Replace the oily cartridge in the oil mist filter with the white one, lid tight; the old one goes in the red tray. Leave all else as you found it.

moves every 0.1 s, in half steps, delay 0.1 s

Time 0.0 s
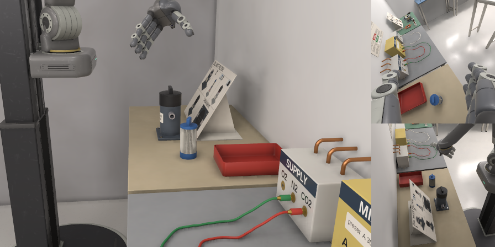C518 R486524550498562422410533529152t500408676i530590678m500590678r470590678e412419590

hold
B495500500
B482500500
B467500500
B456500500
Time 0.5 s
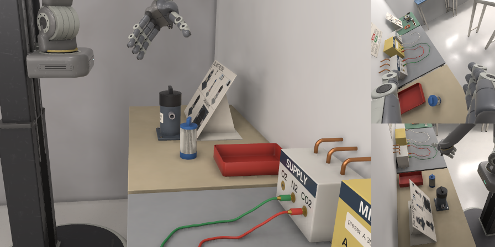C518 R482524549498562422410533529152t500408676i530590678m500590678r470590678e408419589

B451500500
B453500500
B462500500
B477500500
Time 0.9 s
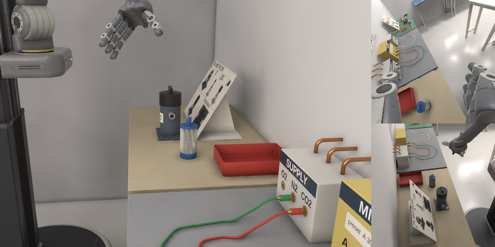C518 R460524547498562422410533529152t500408676i530590678m500590678r470590678e388419587

hold
hold
hold
hold
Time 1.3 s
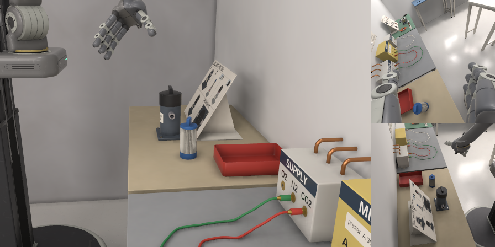C518 R457524546498562422410533528152t500408676i530590678m500590678r470590678e383419586

hold
hold
hold
hold
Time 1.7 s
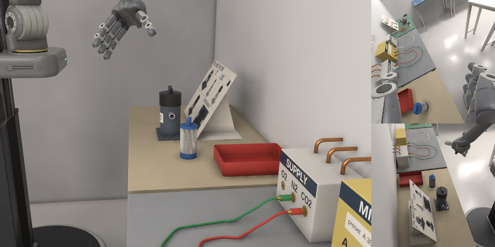C518 R457524546498562422410533528152t500408676i530590678m500590678r470590678e383419586

R502504506502512494500t500502500i500498500m500498500r500498500
R510508514504528488500t500511500i500489500m500489500r500489500
R518514522506546478500t500512500i500488500m500488500r500488500
R522520528508564470500t500510499i500489499m500489499r500489499
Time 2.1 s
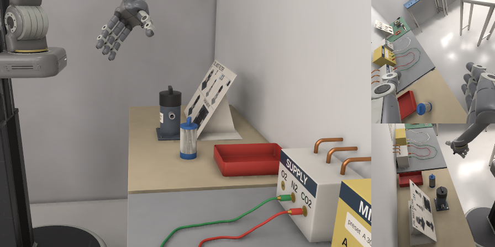C518 R459525549489565425422541547140t500417677i530580679m500580679r470580679e390421582

R522524534506572464500t500508499i500490499m500490499r500490499
R522524534502574460500t500507500i500489500m500489500r500489500
R520522534498574460500t500506500i500495500m500495500r500495500e550526474
R520522534496572460500t500507500i500496500m500496500r500496500e542524476
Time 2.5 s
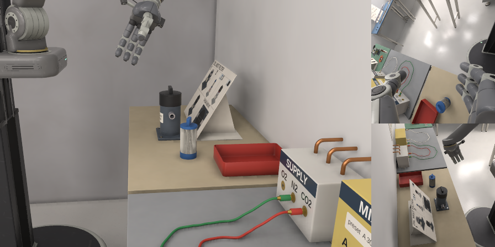C518 R463531557470573439473555579120t500425676i530569678m500569678r470569678e404427576

R522522532494572458500t500499500i500498500m500498500r500498500
R520522534490572458500t500509502i500491501m500491501r500491501
R518522536488572458500t500503499i500499500m500499500r500499500
R518522534488572458500t500507500i500497500m500497500r500497500
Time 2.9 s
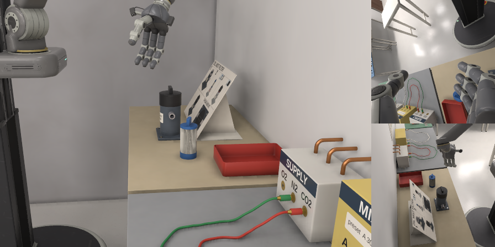C518 R467536565464580452536560572109t500431677i530563679m500563679r470563679e410431574

R518520532486572458500t500500499i500503500m500503500r500503500e510508492
R518520532486572460500t500499499
R518522534486572460500
R518522534484572460500
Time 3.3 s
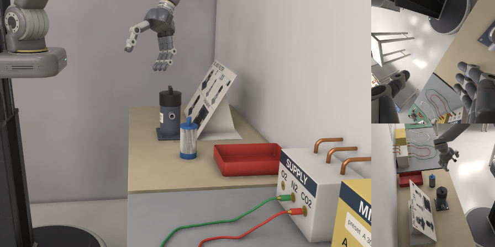C518 R471540572465585461579549537111t500432676i530566679m500566679r470566679e412433573

R516520534484574460500
R516520534486574462500
R516520534488574464500e500500502
R518520534488576464500e500500502
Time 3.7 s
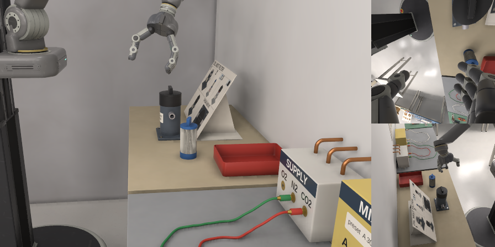C518 R475545580471590468595523481111t500431676i530566679m500566679r470566679e413433575

R518522532490578466500
R516522534490576468500
R516520534492578470500
R516520534494580470500
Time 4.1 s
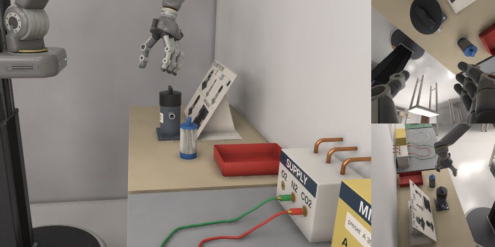C518 R479551589478595476564495423112t500431676i530566679m500566679r470566679e415433578

R516520532494580472500e500498506
R516520532496580474500
R518522532498580476500
R518522534498580476500
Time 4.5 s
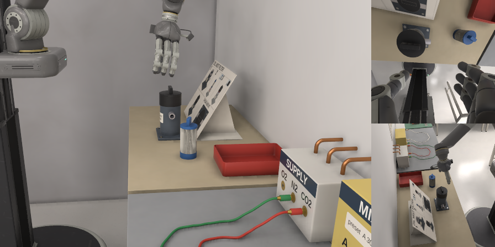C518 R483555596485598484505485401112t500431676i530566679m500566679r470566679e416433580

R516522534500582478500
R516520534502582480500
R518520532504582482500e502500510
R516520532504582482500e504502508
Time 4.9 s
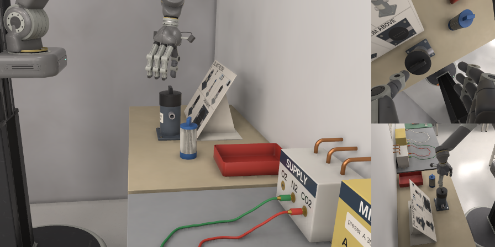C518 R487560604492599492443489418112t500431676i530566679m500566679r470566679e417433584

R516522532506582484500
R514520532508578488500
R512514524506558492500
R508510514504538494500
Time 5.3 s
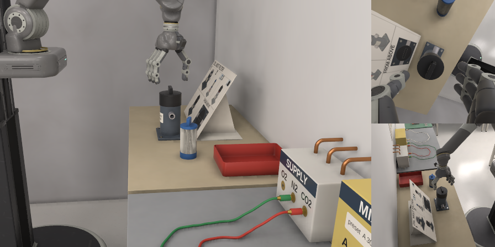C518 R490565611499600499408498461112t500431676i530566679m500566679r470566679e418434587

R504504506502518496500
hold
hold
hold
R498510500t500507500i500497499m500496499r500496499e502502510
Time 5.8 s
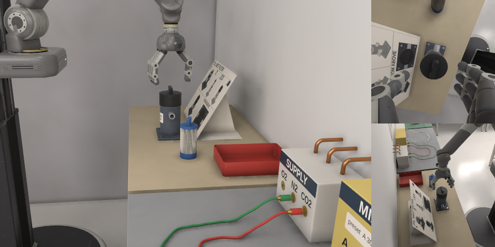C518 R491565612500600500405500469112t500431676i530566679m500566679r470566679e418434588

R498522500e508506516
R496538500i500496500m500496500r500496500e516510522
R496552498t500502500i500496500m500496500r500496500e522516528
R498558498t500501500i500496500e526520532
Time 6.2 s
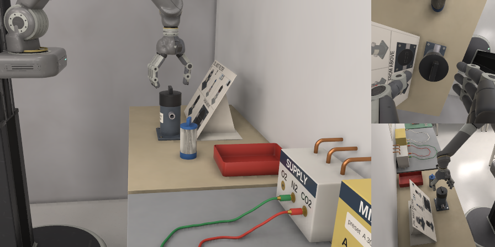C518 R490571611500600500405500468101t500437676i530562678m500562678r470562678e421436593

R500554498t500502500e526520532
R500540500t500505500i500497500m500497500r500497500e520516526
R500526500t500501500i500499500m500499500r500499500e512512516
Re504506508
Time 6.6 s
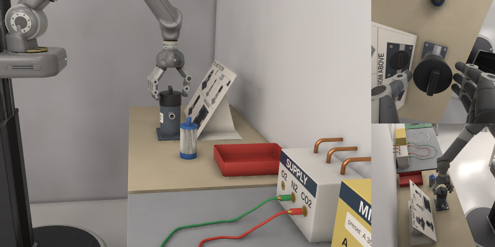C518 R490581611500600500405500468097t500439676i530559678m500559678r470559678e425439598

Rt500499500m500501500r500501500
hold
Rt500503500i500495500m500495500r500495500
Rt500512500i500488500m500488500r500488500
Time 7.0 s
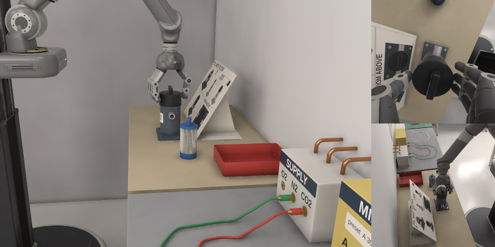C518 R490583611500600500405500468096t500439676i530558678m500558678r470559678e425440599

Ri500488500m500488500r500488500
Rt500510500i500495500m500495500r500495500
R500500500t500495500i500495500m500501500r500495500
Rt500510500i500495500m500494500r500495500
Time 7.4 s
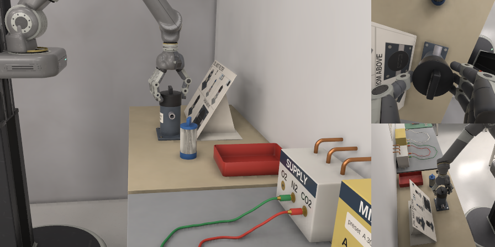C518 R490583611500600500405500468083t500446676i530548678m500552678r470548678e425440599

Rt500522497i500490499m500487499r500490499
Rt500533494i500486498m500482498r500486498
Rm500481498
Rt500533493i500484497m500477497r500485497
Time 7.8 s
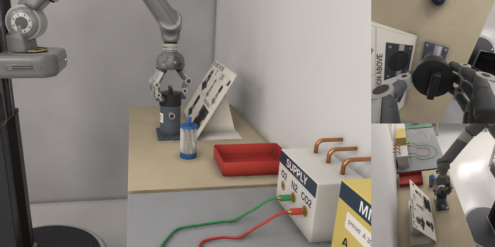C518 R491583611500600500405500468081t500448676i530543678m500552678r470543678e425440599

hold
Ri500485498r500485498
hold
R498500500500496500500
R498500500500474500500
R498500500500446500500
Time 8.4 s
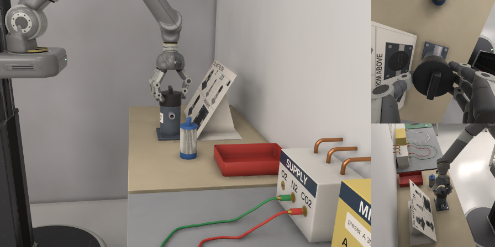C518 R490583611500600500406500465081t500448676i530543678m500552678r470542678e426440598

R498500500500420500500
R498500500500402500500
R498500500500394500500e506504458
R498500500502394500500
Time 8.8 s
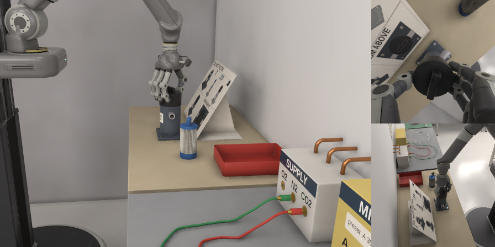C518 R490583611500600500446500416081t500448676i530543678m500552678r470543678e427441591

R498500498502394500500t500532494m500478498r500486498
R500500500500396500500
R500500500500396500500
R500500500500394500500e506512460
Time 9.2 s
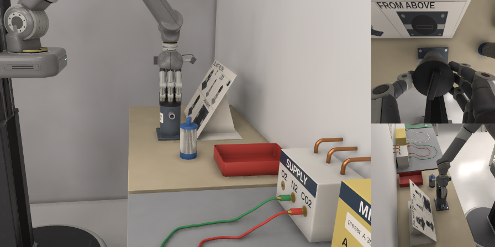C518 R490583611500600500514500401081t500448676i530543678m500552678r470543678e427442586

R500500500500394500500
R500500500502396500500
R500500502500396500500
R500500502500396500500
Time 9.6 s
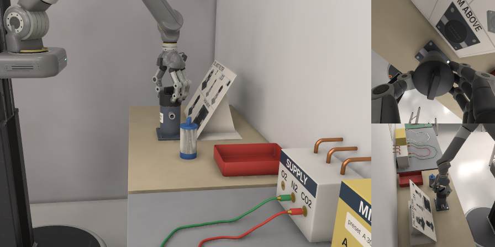C518 R490583611500600500582500443081t500448676i530543678m500552678r470543678e428444577

R500500502500396502500e508518462
R500500502500396502500
R500500502500394500500
R500500504500394500500
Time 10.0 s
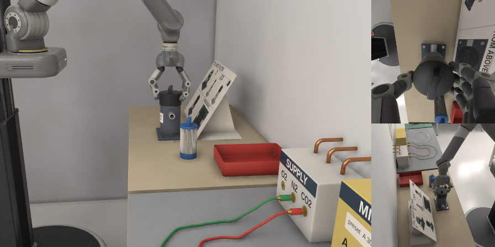C518 R490582611500600500595500530081t500448676i530543678m500552678r470543678e429447568

R500500504500398502500e506520468
R500500504500400502500
R498500504500400500500
R498500504500400500500
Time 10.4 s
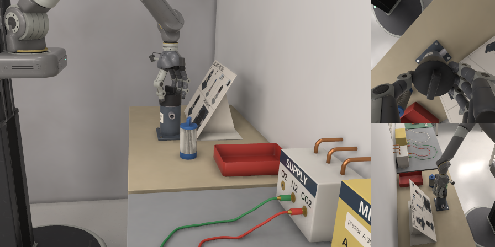C518 R490582611500600500546500589081t500448676i530543678m500552678r470543678e430451562

R498500504500400502500e506518476
R498500504500400502500
R496500504500402500500
R496500504500404500500e504522474
